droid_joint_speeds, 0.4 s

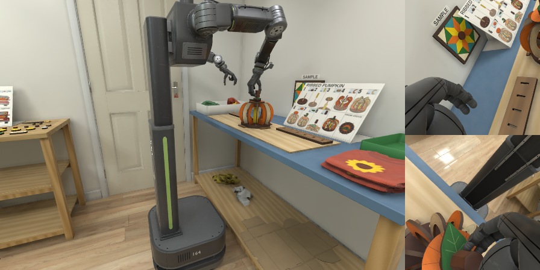R joints 95 7 -118 79 115 -70 -119, 481 -2 1007, 37 1 -93, -93 -2 -37, 25, tips 12 21 104, 20 58 105, 5 58 105, -8 34 52, -18 33 48. L joints 106 81 -123 108 95 -36 -12, 483 348 1060, 0 0 -100, -83 56 0, 58, tips 13 -4 105, 20 -74 105, 5 -75 105, -9 -34 55, -18 -33 50. Torso joints 861. Base. Camera -242 -980 1088, 34 90 -28, 94 -35 -1

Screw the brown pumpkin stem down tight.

[0.01, 0.16, -0.01, 0.13, -0.09, 0.55, 2.12, 0.88, 0.004, 0.012, -0.005, 0.000, -0.008, -0.001, 0.000, -0.007, -0.002, 0.000, 0.000, -0.004, -0.001, -0.001, -0.004, -0.01, 0.00, 0.00, 0.00, 0.00, 0.01, 0.00, 0.28, 0.000, 0.000, 0.000, 0.000, 0.000, 0.000, 0.000, 0.000, 0.000, 0.000, 0.000, 0.000, 0.000, 0.000, 0.000, 0.003, 0.000, 0.000, 0.000]
